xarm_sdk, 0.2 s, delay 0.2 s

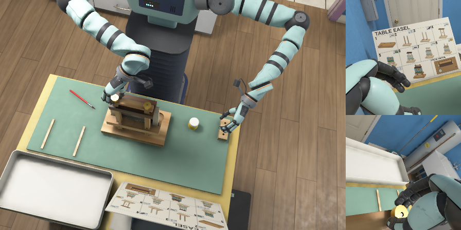R 543 -56 320, 1 0 -100, 67 -74 1, 21, tips 14 23 104, 20 54 104, 6 58 106. L 494 351 222, 19 -58 -79, -98 -15 -13, 34, tips 12 -16 104, 20 -62 105, 6 -63 105. Base. Camera 999 161 1312, -41 -1 -91, -21 97 9
right.set_servo_cartesian([542.6, -56.1, 320.4, 179.7, -0.2, 42.3])
right.set_gripper_position(220)
right.move_thumb(14.1, 22.6, 104.3)
right.move_index(19.8, 53.8, 104.4)
right.move_middle(5.7, 58.3, 106.0)
left.set_servo_cartesian([493.7, 350.5, 221.6, -170.9, -36.9, -87.0])
left.set_gripper_position(361)
left.move_thumb(12.2, -15.9, 104.4)
left.move_index(20.2, -62.4, 105.1)
left.move_middle(5.5, -63.2, 105.2)
base.move(0.0, 0.0, 0.0)

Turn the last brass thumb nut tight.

right.set_servo_cartesian([540.8, -55.9, 319.8, 180.1, 0.1, 89.3])
right.set_gripper_position(332)
right.move_thumb(13.2, 15.6, 104.2)
right.move_index(20.3, 61.8, 104.9)
right.move_middle(5.7, 64.6, 105.0)
left.set_servo_cartesian([493.4, 349.1, 222.1, -170.9, -36.9, -87.0])
left.set_gripper_position(367)
left.move_thumb(11.8, -15.6, 104.4)
left.move_index(20.1, -61.8, 105.1)
left.move_middle(5.5, -63.3, 105.1)
